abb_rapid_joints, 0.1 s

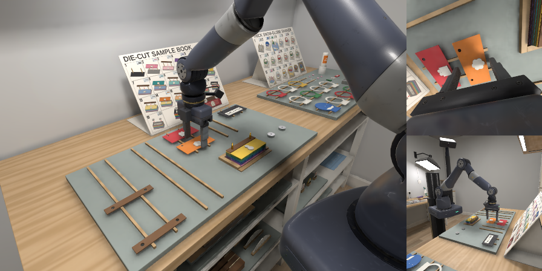R joints -21 55 72 0 53 90, 559 188 41, 0 0 -100, -94 -35 0, 70. Torso joints 499. Base. Camera -64 402 428, 81 -31 -50, -37 -93 -2
MoveAbsJ [-20.6,54.6,71.9,-0.1,53.5,90.1], vmax, fine, tool0;
g_MoveTo 70.3;
Set_torso [498.6];
Set_base [0.0,0.0,0.0];

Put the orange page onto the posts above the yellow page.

MoveAbsJ [-20.6,55.3,71.8,-0.1,52.7,90.1], vmax, fine, tool0;
Set_base [-0.1,0.0,0.0];
